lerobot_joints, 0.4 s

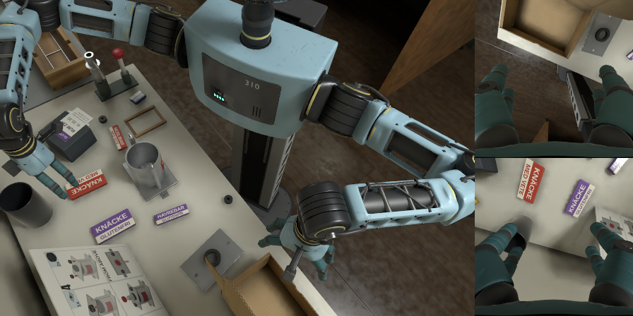R joints 126 58 -124 100 -72 85 130, 476 -300 1102, -1 1 -100, 7 100 0, 92, tips 19 -54 131, 19 54 131, -19 54 131, -19 -54 131. L joints 128 74 -109 126 109 -98 142, 365 272 1148, 0 0 -100, 0 -100 0, 112, tips 19 66 131, 19 -66 131, -19 -66 131, -19 66 131. Torso joints 773. Base. Camera 601 242 1839, -46 -22 -86, -49 87 3
{"right_j1.pos": 125.6, "right_j2.pos": 58.2, "right_j3.pos": -123.8, "right_j4.pos": 100.1, "right_j5.pos": -72.2, "right_j6.pos": 84.8, "right_j7.pos": 129.7, "right_grip.pos": 83, "right_thumb_x.pos": 18.6, "right_thumb_y.pos": -54.3, "right_thumb_z.pos": 131.1, "right_index_x.pos": 18.6, "right_index_y.pos": 54.1, "right_index_z.pos": 131.2, "right_middle_x.pos": -18.6, "right_middle_y.pos": 54.1, "right_middle_z.pos": 131.2, "right_ring_x.pos": -18.6, "right_ring_y.pos": -54.1, "right_ring_z.pos": 131.3, "left_j1.pos": 127.7, "left_j2.pos": 73.8, "left_j3.pos": -108.7, "left_j4.pos": 126.0, "left_j5.pos": 108.6, "left_j6.pos": -98.1, "left_j7.pos": 141.9, "left_grip.pos": 100, "left_thumb_x.pos": 18.6, "left_thumb_y.pos": 66.1, "left_thumb_z.pos": 131.0, "left_index_x.pos": 18.6, "left_index_y.pos": -66.1, "left_index_z.pos": 131.0, "left_middle_x.pos": -18.6, "left_middle_y.pos": -66.1, "left_middle_z.pos": 131.0, "left_ring_x.pos": -18.6, "left_ring_y.pos": 66.1, "left_ring_z.pos": 131.0, "t1.pos": 773.2, "forward.pos": 0.0, "left.pos": 0.0, "turn_left.pos": 0.0}

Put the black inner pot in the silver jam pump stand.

{"right_j1.pos": 113.7, "right_j2.pos": 57.2, "right_j3.pos": -123.7, "right_j4.pos": 80.3, "right_j5.pos": -75.1, "right_j6.pos": 79.3, "right_j7.pos": 113.7, "right_grip.pos": 83, "right_thumb_x.pos": 18.6, "right_thumb_y.pos": -54.6, "right_thumb_z.pos": 131.1, "right_index_x.pos": 18.6, "right_index_y.pos": 54.8, "right_index_z.pos": 131.1, "right_middle_x.pos": -18.6, "right_middle_y.pos": 54.8, "right_middle_z.pos": 131.1, "right_ring_x.pos": -18.6, "right_ring_y.pos": -54.8, "right_ring_z.pos": 131.1, "left_j1.pos": 127.6, "left_j2.pos": 73.8, "left_j3.pos": -108.8, "left_j4.pos": 126.1, "left_j5.pos": 108.5, "left_j6.pos": -98.0, "left_j7.pos": 141.9, "left_grip.pos": 100, "left_thumb_x.pos": 18.6, "left_thumb_y.pos": 66.1, "left_thumb_z.pos": 131.0, "left_index_x.pos": 18.6, "left_index_y.pos": -66.1, "left_index_z.pos": 131.0, "left_middle_x.pos": -18.6, "left_middle_y.pos": -66.1, "left_middle_z.pos": 131.0, "left_ring_x.pos": -18.6, "left_ring_y.pos": 66.1, "left_ring_z.pos": 131.0, "t1.pos": 774.4, "forward.pos": 0.1, "left.pos": 0.1, "turn_left.pos": 0.0}
